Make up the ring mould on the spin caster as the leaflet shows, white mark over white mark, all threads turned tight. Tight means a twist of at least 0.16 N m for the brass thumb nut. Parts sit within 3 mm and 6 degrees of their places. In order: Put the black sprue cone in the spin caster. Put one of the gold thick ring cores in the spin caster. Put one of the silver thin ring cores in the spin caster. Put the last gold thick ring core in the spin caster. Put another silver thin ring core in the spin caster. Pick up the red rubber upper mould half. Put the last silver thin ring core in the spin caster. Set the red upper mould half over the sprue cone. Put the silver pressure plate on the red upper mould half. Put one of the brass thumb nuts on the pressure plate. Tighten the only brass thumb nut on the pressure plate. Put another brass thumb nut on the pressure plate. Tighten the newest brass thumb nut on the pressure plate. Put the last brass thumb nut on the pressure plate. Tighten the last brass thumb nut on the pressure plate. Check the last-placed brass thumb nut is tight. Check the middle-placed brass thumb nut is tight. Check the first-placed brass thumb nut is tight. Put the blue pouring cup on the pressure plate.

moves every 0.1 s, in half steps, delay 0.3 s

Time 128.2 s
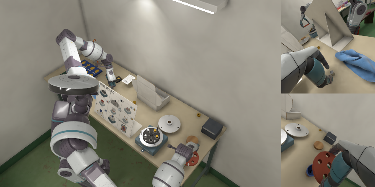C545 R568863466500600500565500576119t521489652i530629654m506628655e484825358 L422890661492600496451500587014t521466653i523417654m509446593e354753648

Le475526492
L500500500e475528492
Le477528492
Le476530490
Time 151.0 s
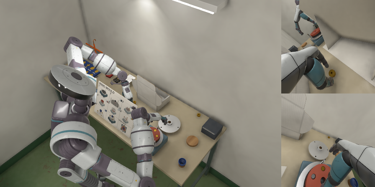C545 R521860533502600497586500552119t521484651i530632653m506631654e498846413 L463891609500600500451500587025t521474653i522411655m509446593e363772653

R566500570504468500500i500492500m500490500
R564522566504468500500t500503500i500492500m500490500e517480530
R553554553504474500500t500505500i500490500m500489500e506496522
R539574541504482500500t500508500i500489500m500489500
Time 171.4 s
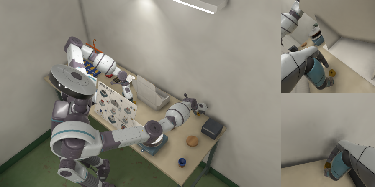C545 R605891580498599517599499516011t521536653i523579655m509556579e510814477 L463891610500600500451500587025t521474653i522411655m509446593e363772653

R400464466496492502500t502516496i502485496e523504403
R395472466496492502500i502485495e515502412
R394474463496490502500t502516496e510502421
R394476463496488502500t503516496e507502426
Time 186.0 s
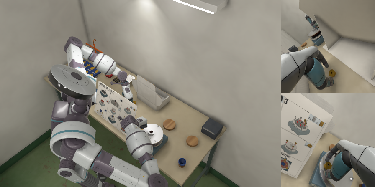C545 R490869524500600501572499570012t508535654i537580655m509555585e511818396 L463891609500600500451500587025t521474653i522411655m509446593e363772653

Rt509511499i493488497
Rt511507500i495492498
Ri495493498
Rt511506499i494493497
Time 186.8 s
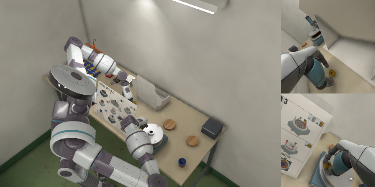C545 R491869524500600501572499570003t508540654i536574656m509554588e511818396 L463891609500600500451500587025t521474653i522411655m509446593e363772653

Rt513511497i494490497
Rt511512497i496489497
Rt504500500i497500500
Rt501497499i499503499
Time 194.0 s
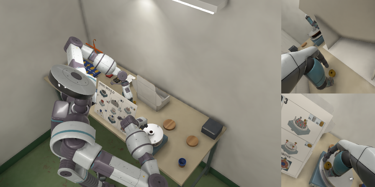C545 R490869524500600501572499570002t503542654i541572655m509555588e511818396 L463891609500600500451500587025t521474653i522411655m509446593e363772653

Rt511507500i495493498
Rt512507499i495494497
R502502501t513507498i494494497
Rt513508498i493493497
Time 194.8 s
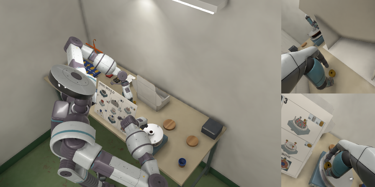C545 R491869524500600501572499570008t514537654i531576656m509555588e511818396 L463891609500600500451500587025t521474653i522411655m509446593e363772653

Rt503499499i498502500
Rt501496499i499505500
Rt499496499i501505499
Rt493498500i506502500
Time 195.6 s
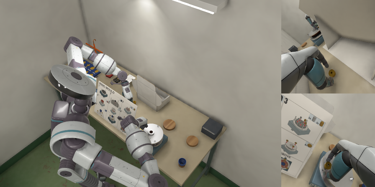C545 R490869524500600501572499570016t514532654i531582656m509555588e511818396 L463891609500600500451500587025t521474653i522411655m509446593e363772653

Rt505511499i496490498
Rt510512499i493488497
Rt511507500i495493498
hold
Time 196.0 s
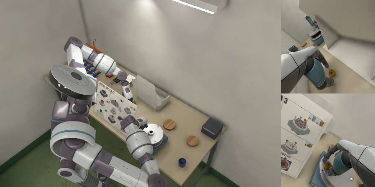C545 R491869524500600501572499570000t504543654i540570655m509555588e511818396 L463891609500600500451500587025t521474653i522411655m509446593e363772653

Rt511506499i495494497
Rt512507498i494494497
Rt513507498i493494497
Rt513508498i492493497
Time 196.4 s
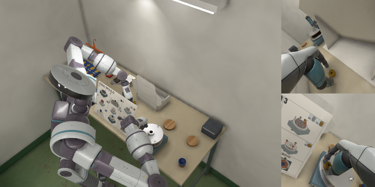C545 R491869524500600501572499570001t507542654i538572655m509555588e511818395 L463891609500600500451500587025t521474653i522411655m509446593e363772653

Rt514509497i493492497
Rt513511497i494491497
Rt511512497i496490497
Rt505500500i497501500
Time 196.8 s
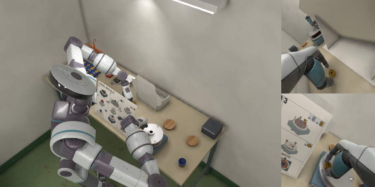C545 R491869524500600501572499570009t514537654i529577656m509555588e511818396 L463891609500600500451500587025t521474653i522411655m509446593e363772653

Rt502497500i499504500
Rt501496499i500504499
Rt496497499i504502499
Rt489501500i510499500
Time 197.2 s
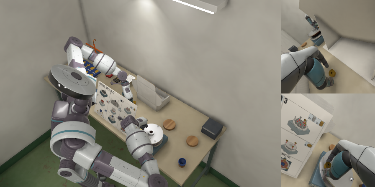C545 R491869524500600501572499570013t521534654i524581656m509555588e511818396 L463891609500600500451500587025t521474653i522411655m509446593e363772653

Rt484506500i515494500
Rt485509500i514491500
Rt492510500i507491500
Rt502510500i499491499
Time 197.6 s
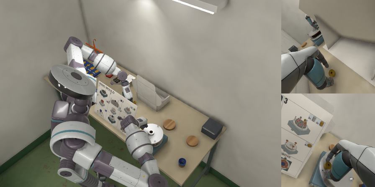C545 R491869524500600501572499570014t511534654i534581655m509555588e511818396 L463891609500600500451500587025t521474653i522411655m509446593e363772653

Rt509512499i494489497
Rt510511499i494489497
Rt511507500i495493498
Rt511506499i495493497
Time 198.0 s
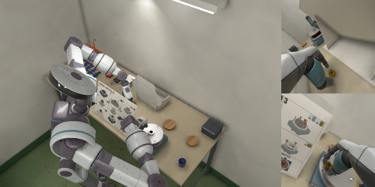C545 R491869524500600501572499570000t504543654i540571655m509555588e511818396 L463891609500600500451500587025t521474653i522411655m509446593e363772653

Rt512506499i494494497
Rt513507498i493493497
Rt514508498i493493497
Rt514509497i492492496
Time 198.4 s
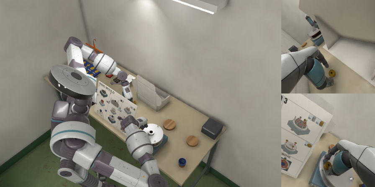C545 R491869524500600501572499570002t507541654i537573655m509555588e511818395 L463891609500600500451500587025t521474653i522411655m509446593e363772653

Rt513511497i493491497
Rt512512497i495489497
Ri498488497
Rt502498499i498502499
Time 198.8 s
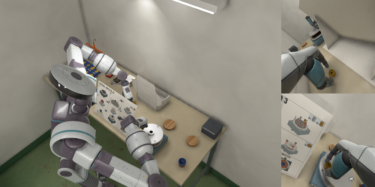C545 R490869524500600501572499570011t517536654i527579656m509555588e511818396 L463891609500600500451500587025t521474653i522411655m509446593e363772653

Rt499495499i499504499
Rt497496500i502504500
Rt491499500i508501500
Rt485504500i514496500
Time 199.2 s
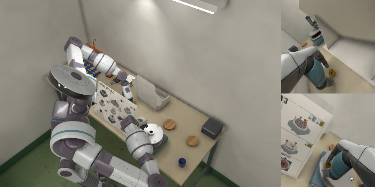C545 R491869524500600501572499570014t523533653i524582655m509555588e511818396 L463891609500600500451500587025t521474653i522411655m509446593e363772653

Rt483509500i515492500
Rt489510500i510491500
Rt499510499i502491499
Rt507512499i495489498
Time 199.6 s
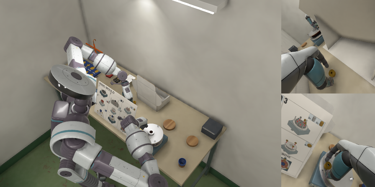C545 R491869524500600501572499570011t507535654i538579655m509555588e511818396 L463891609500600500451500587025t521474653i522411655m509446593e363772653

Rt510512499i493488497
Rt511508500i495492498
Rt511507500i495493498
Rt512507499i495494497
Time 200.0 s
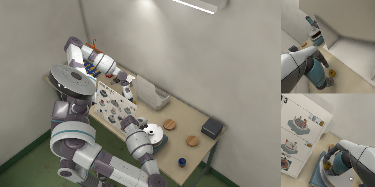C545 R490869523500600501572499570000t504543654i539571655m509555588e511818396 L463891609500600500451500587025t521474653i522411655m509446593e363772653

Rt513508498i494494496
Rt513508497i493493496
Rt513509497i492493497
Rt513510497i493491497
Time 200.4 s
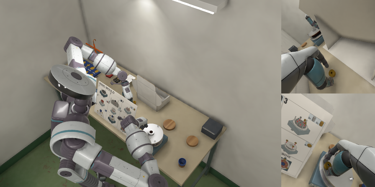C545 R491869524500600501572499570004t509539654i536574655m509555588e511818395 L463891609500600500451500587025t521474653i522411655m509446593e363772653

Rt511511497i494490497
Rt510512497
Rt503499500i497502500
Rt501496500i499505500
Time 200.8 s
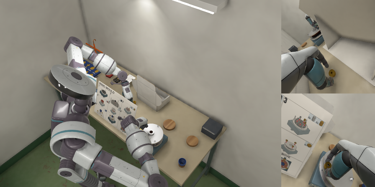C545 R491869524500600501572499570010t518536654i526578655m509555588e511818395 L463891609500600500451500587025t521474653i522411655m509446593e363772653

Ri501505500
Rt495498500i505502500
Rt488502500i512498500
Rt483507500i515493500
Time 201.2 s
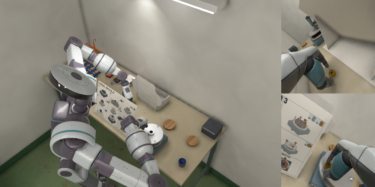C545 R490869524500600501572499570016t521532654i524582655m509555588e511818396 L463891609500600500451500587025t521474653i522411655m509446593e363772653

Rt486509500i513491500
Rt495510499i506491499
Rt504511499i498490498
Rt509512499i493489497
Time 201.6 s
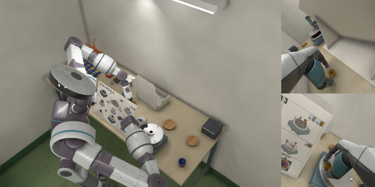C545 R491869524500600501572499570008t504537654i540577656m509555588e511818396 L463891609500600500451500587025t521474653i522411655m509446593e363772653

Rt511507500
hold
Rt511506499i495494497
Rt512507498i494494497
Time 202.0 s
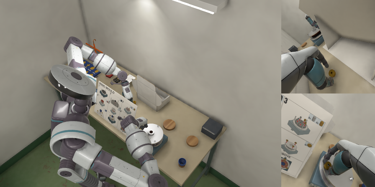C545 R490869523500600501572499570000t505543654i539571655m509555588e511818396 L463891609500600500451500587025t521474653i522411655m509446593e363772653

Rt513507498i493494497
Rt513508498i493493497
Rt513509497i493492497
Rt513511497i494491497
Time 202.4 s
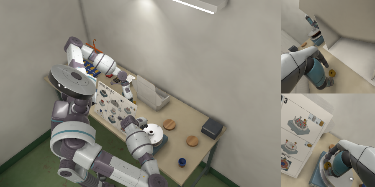C545 R491869524500600501572499570005t510539654i534574655m509555588e511818396 L463891609500600500451500587025t521474653i522411655m509446593e363772653

Rt511512497i495490497
R498500499t505500500i496501500
Rt503498500i499503500
Rt501496499i500504499
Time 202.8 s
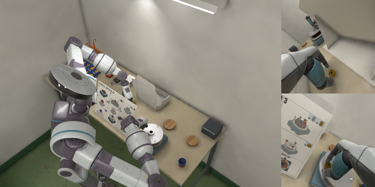C545 R491869524500600501572499570011t519536654i525579656m509555588e511818396 L463891609500600500451500587025t521474653i522411655m509446593e363772653

Rt497497499i503503499
Rt490500500i509500500
Rt485505500i515495500
Rt485509500i515491500
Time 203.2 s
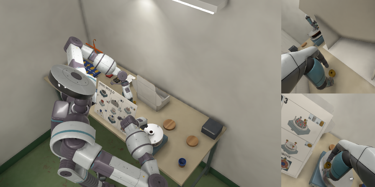C545 R490869524500600501572499570016t521532653i524583655m509555588e511818396 L463891609500600500451500587025t521474653i522411655m509446593e363772653

Rt491509500i508491500
Rt500510500i500491499
Rt508511500i495489498
Rt510511499i494489497
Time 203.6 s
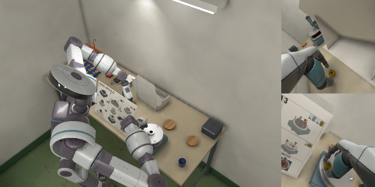C545 R490869524500600501572499570005t503539654i542575655m509555588e511818396 L463891609500600500451500587025t521474653i522411655m509446593e363772653

Rt511507500i495492498
Ri494493497
Rt511506499i494493497
Rt512506498i493493497
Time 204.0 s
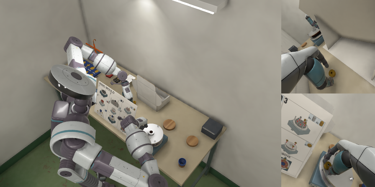C545 R490869523500600501572499570000t506543654i539571655m509555588e511818395 L463891609500600500451500587025t521474653i522411655m509446593e363772653

Rt514507498i493493497
Rt514508497i492492496
Rt513510497i493491496
Rt512512497i495489497
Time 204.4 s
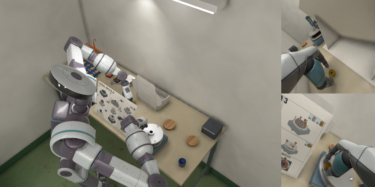C545 R491869524500600501572499570007t510538654i533576656m509555588e511818396 L463891609500600500451500587025t521474653i522411655m509446593e363772653

Ri497488497
Rt502499500i498501500
Rt500496499i500504499
Rt498496499i502504499
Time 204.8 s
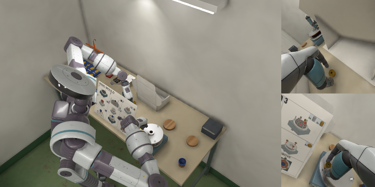C545 R490869524500600501572499570011t522535654i524580656m509555588e511818396 L463891609500600500451500587025t521474653i522411655m509446593e363772653

Rt493499500i507501500
Rt486503500i513497500
Rt483508500i515492500
Rt487510500i511491500
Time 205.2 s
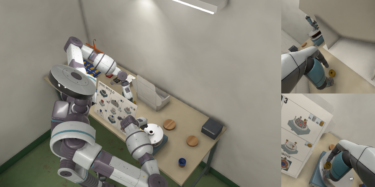C545 R490869524500600501572499570017t520532654i526583655m509555588e511818396 L463891609500600500451500587025t521474653i522411655m509446593e363772653

Rt496510500i503491500
Rt505511499i496490498
Rt510512499i493488497
Rt511508500i495492498
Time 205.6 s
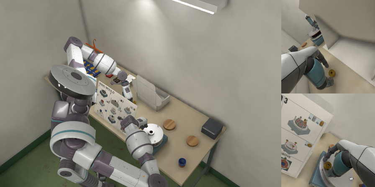C545 R490869524500600501572499570003t502541654i542574656m509555588e511818396 L463891609500600500451500587025t521474653i522411655m509446593e363772653

Rt511506500i495493498
Rt512506499i495494497
Rt512507498i494494496
Rt513508498i494493497
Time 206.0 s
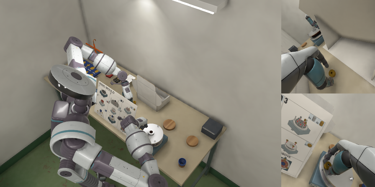C545 R490869523500600501572499570000t506542654i538571656m509555588e511818395 L463891609500600500451500587025t521474653i522411655m509446593e363772653

Rt513508498i493493497
Rt513509497i493492497
Rt513510497i494491497
Ri496490497
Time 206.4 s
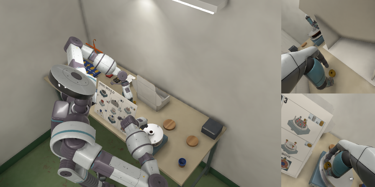C545 R491869524500600501572499570007t512538654i532576656m509555588e511818396 L463891609500600500451500587025t521474653i522411655m509446593e363772653

Rt505511497
R497500501t503505498i499496498
Rt502497499i500503499
Rt502496500i500505500
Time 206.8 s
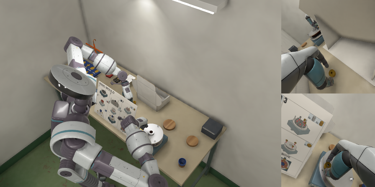C545 R491869524500600501572499570010t520536654i524578656m509555588e511818395 L463891609500600500451500587025t521474653i522411655m509446593e363772653

Rt501496500
hold
hold
hold
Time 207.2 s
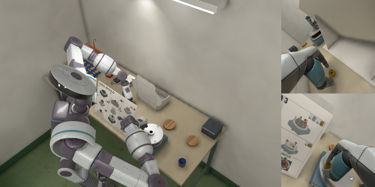C545 R490869524500600501572499570016t522532653i524583655m509555588e511818396 L463891609500600500451500587025t521474653i522411655m509446593e363772653

Rm500500501
Ri499501499m500500504
Rm500500504
Rt500502500i500497500
Rt500505500
Ri500496500
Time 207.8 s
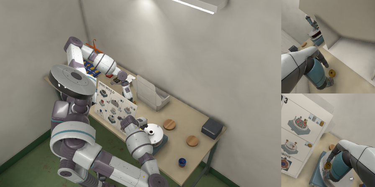C545 R490869524500600501572499570018t522531653i523584654m509554592e511818396 L463891609500600500451500587025t521474653i522411655m509446593e363772653

Rt500504500i500495500
Rt499500500i500499500
Rt500503499i501495499m500500499
Rt500508498i501492498m500500496
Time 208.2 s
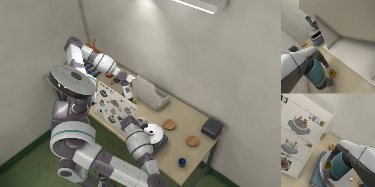C545 R490869524500600501572499570012t521535653i523580655m509555592e511818396 L463891609500600500451500587025t521474653i522411655m509446593e363772653

Rt501510497i501490497
Rm500500496
Rt501510498i502489497m500500496
Rm500500496
Rm500500496
Rm500500496
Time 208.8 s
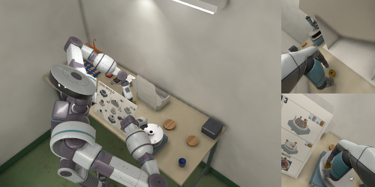C545 R490869524500600501572499570011t522536653i523579655m509555587e511818396 L463891609500600500451500587025t521474653i522411655m509446593e363772653

hold
Rm500500496
hold
hold
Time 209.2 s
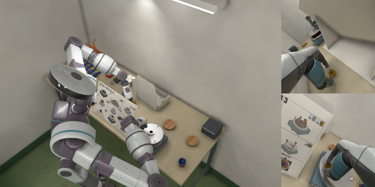C545 R490869524500600501572499570011t522536653i524579655m509555582e511818396 L463891609500600500451500587025t521474653i522411655m509446593e363772653

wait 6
Rt501506498i501494498m500500501
Rt500496500i500504500m500500503
Rt498495500i502505500m500500504
Rt492498500i507502500
Rt486503500i513497500m500500503
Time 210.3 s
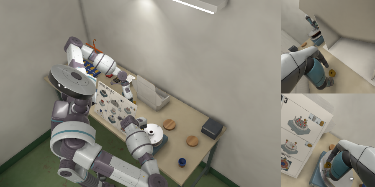C545 R490869524500600501572499570012t522535653i524580655m509555580e511818396 L463891609500600500451500587025t521474653i522411655m509446593e363772653

Rt484508500i515492500
Rt489510500i511491500m500500502
Rt497510500i503491499
Rt506511500i496490498m500500502
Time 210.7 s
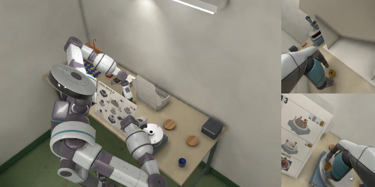C545 R490869524500600501572499570011t507536653i538579655m509555584e511818396 L463891609500600500451500587025t521474653i522411655m509446593e363772653

Rt510511499i493489497
Rt511507500i495493498
Ri495494498
Rt512506499i495494498
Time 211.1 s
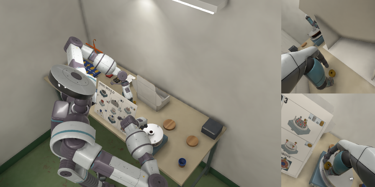C545 R490869523500600501572499570000t505544653i539570654m509555586e511818396 L463891609500600500451500587025t521474653i522411655m509446593e363772653

Rt513507498i494494497
Rt514507498i493494497m500500501
Rt514508497i492493496
Rt514510497i492492497
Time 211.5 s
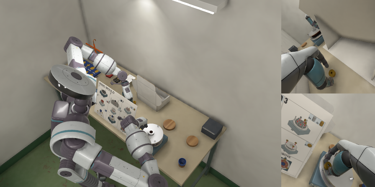C545 R491869524500600501572499570003t508540654i536573655m509555587e511818396 L463891609500600500451500587025t521474653i522411655m509446593e363772653

Rt513511497i494490497
Rt511513496i497489497
Rt505500500i498501500
Rt502497500i499504500
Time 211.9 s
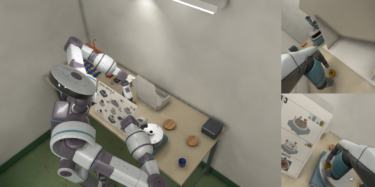C545 R491869524500600501572499570011t519536654i525579655m509555587e511818396 L463891609500600500451500587025t521474653i522411655m509446593e363772653

Rt501496500i500504500
Rt495497499i504502499
Rt487501499i511498499
Rt482506500i516494500
